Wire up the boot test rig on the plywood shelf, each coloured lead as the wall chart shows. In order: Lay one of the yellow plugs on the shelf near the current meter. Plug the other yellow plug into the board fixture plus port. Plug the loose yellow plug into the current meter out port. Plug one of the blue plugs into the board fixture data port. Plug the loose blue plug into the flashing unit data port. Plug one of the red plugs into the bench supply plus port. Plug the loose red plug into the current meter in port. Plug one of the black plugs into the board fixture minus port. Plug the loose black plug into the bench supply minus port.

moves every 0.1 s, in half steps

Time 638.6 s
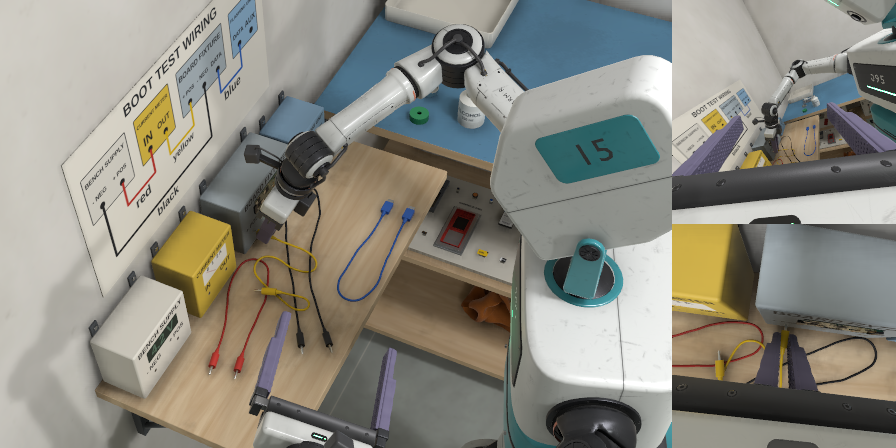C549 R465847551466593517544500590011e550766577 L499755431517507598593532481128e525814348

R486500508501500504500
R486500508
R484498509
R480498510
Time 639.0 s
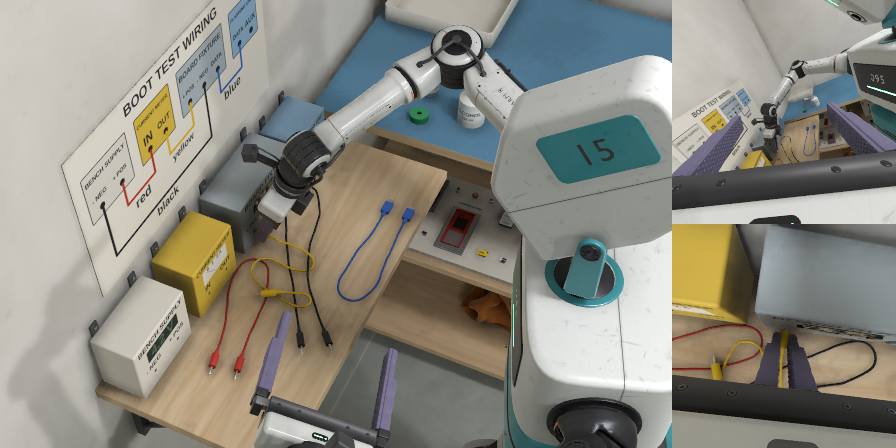C549 R464847551466593516544500590011e549766577 L500755431517507598593532481128e525814348

R476500511
R476500511502500506500
R478500511
hold
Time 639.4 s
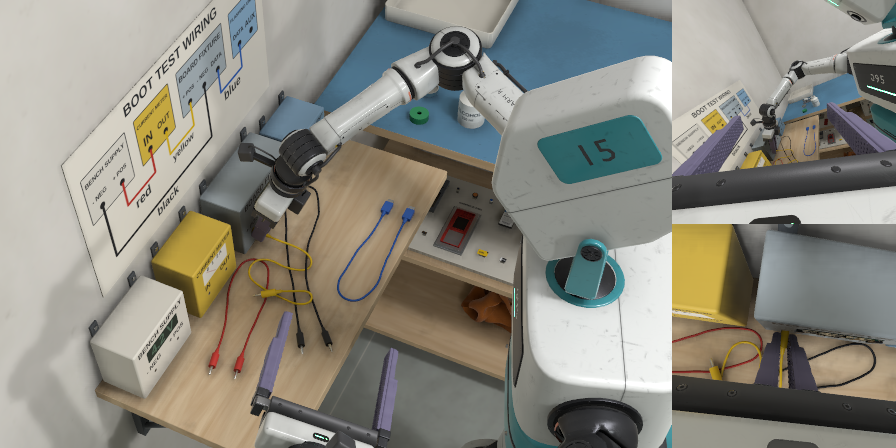C549 R463847552467593516544500590011e548766576 L500755430517507598593532481128e525814348

hold
R486500508
R493500504501500504500
R498500501
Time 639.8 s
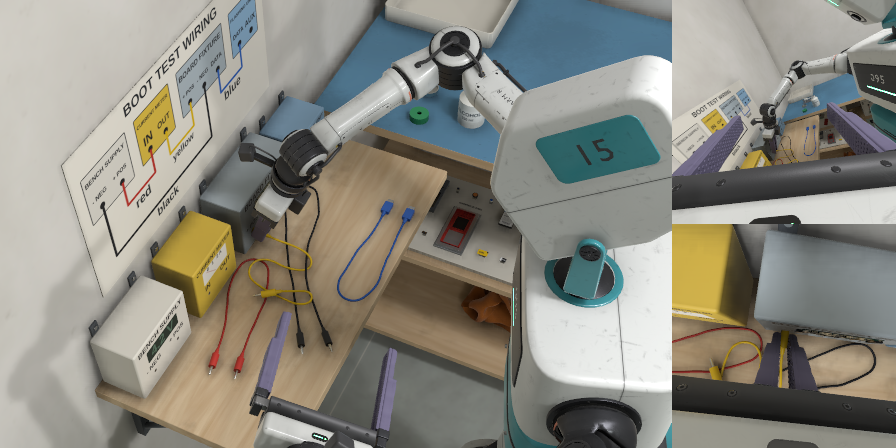C549 R463847552467593516543500590011e549766577 L499755431517507598593532481128e525814348

R502500499501500502500
hold
R502500499
hold
hold
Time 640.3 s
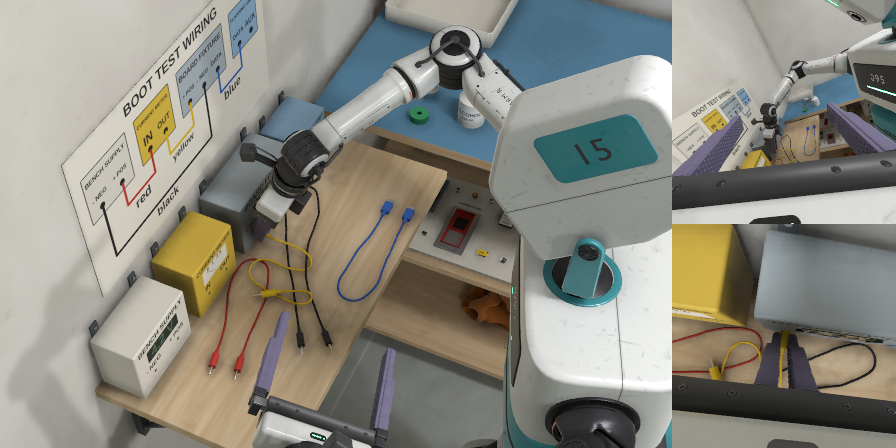C549 R463847552466593516543500590011e549767577 L499755431517507598593532481128e525814348

R502500499499500498519
hold
hold
hold
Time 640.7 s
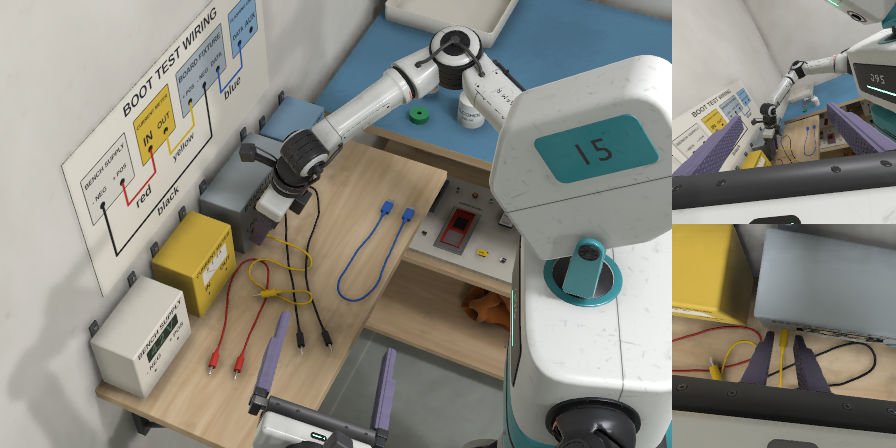C549 R463847551467593516543500590030e549766577 L499755431517507598593532481128e525814348

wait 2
R504494499
R507484496
R514468490501498502500e509480502
R521454479500494500500
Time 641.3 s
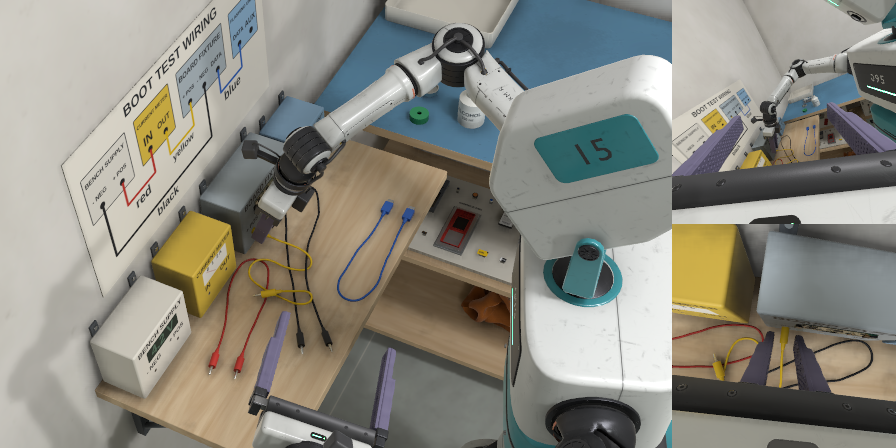C549 R465844550466593516543500590030e551764578 L499755431517507598593532481128e525814348

R525458459500486500500
R525476436500474500500
R523492424500466500500
R524502420500464500500
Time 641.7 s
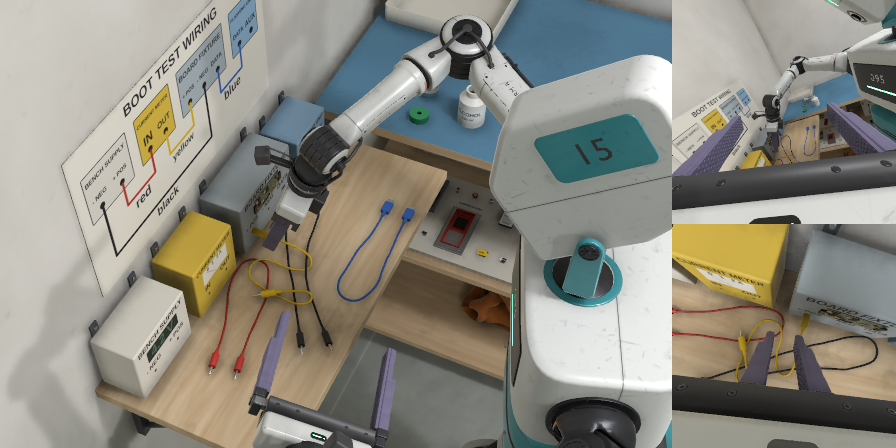C549 R470838538463592510526500596030e552762578 L499755431517507598593532481128e525814348

R523510424500464500500
R521514431500468500500
R517512445500476500500
R510508464498484501500e491494492
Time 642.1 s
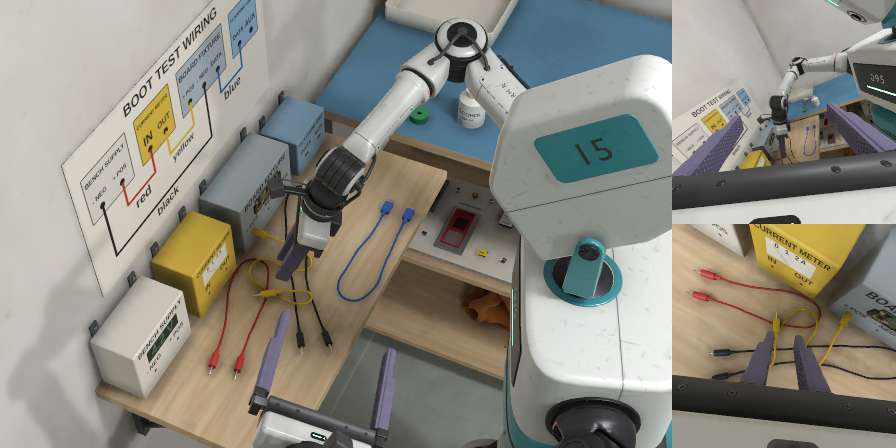C549 R475840523462592502504499600030e550763577 L499755431517507598593532481128e525814348

R504506480498490501500e497494497
R502502493
hold
hold
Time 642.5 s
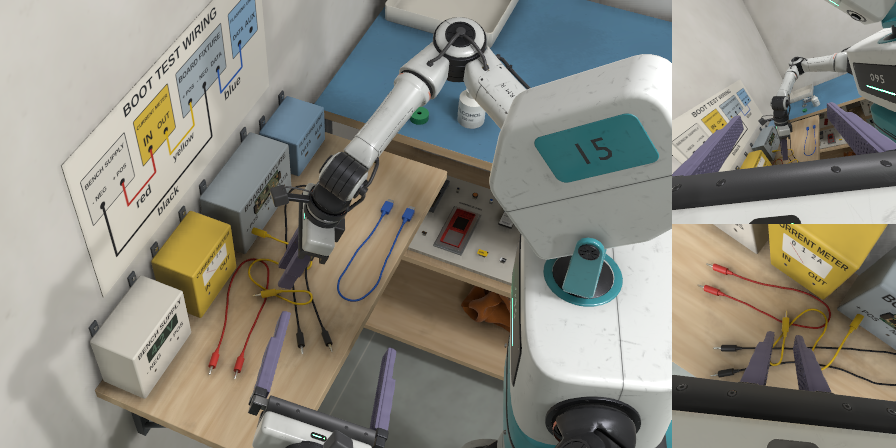C549 R476841521461592500499500600030e550762576 L499755431517507598593532481128e525814348

hold
R492504500500498500500
R484510501500494500500
R475526501500490500500
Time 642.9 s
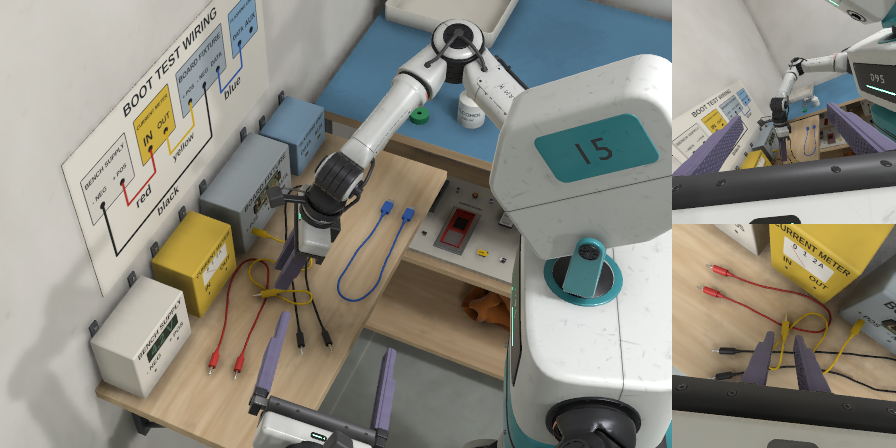C549 R473842521461592499496500600030e549762576 L499755431517507598593532481128e525814348

R470540503500490500500
R475544501500494500500
R485540500
R494532500
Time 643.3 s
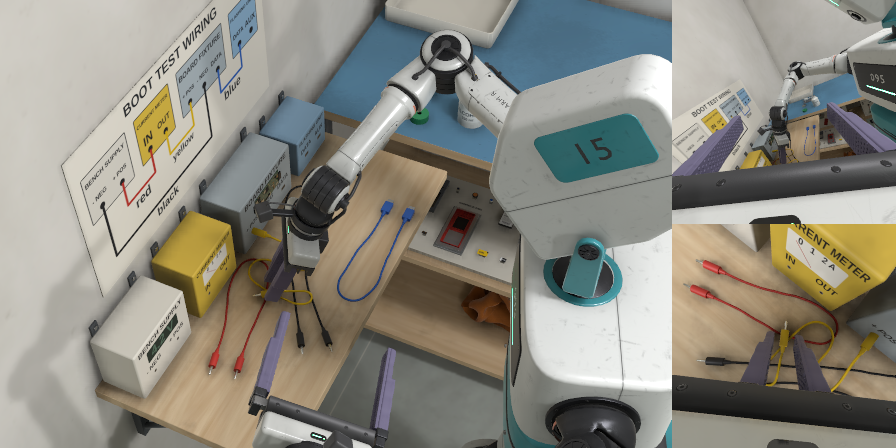C549 R469851521462592497492500600030e545766574 L499755431517507598593532481128e525814348

R496522501
hold
R500502500
hold
R500500500500500500470
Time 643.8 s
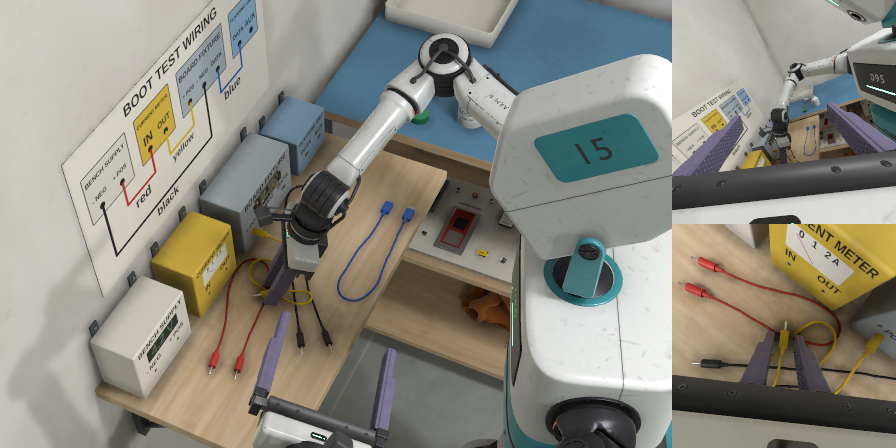C549 R468853521461592497492500600030e545768574 L499755431517507598593532481128e525814348

hold
hold
hold
hold
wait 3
